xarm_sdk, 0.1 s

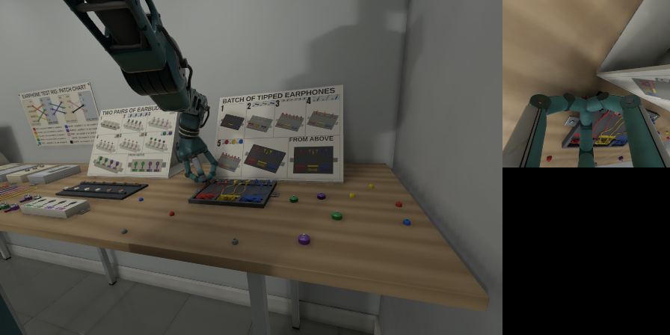R 195 524 10, 24 -15 -96, 81 -51 29, 0, tips 0 -7 136, 6 4 137, -6 4 137. Base. Camera 195 -172 255, 20 93 -30, 97 -24 -10
arm.set_servo_cartesian([195.4, 523.9, 10.3, 163.3, -0.2, 58.0])
arm.set_gripper_position(0)
arm.move_thumb(0.0, -6.8, 136.0)
arm.move_index(6.3, 3.6, 137.1)
arm.move_middle(-6.2, 3.6, 136.7)
base.move(0.0, 0.0, 0.0)

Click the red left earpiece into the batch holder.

arm.set_servo_cartesian([189.1, 525.1, 10.2, 163.3, -0.2, 57.9])
arm.set_gripper_position(46)
arm.move_thumb(0.0, 7.8, 124.3)
arm.move_index(-13.2, -8.1, 117.4)
arm.move_middle(12.4, -7.2, 118.1)
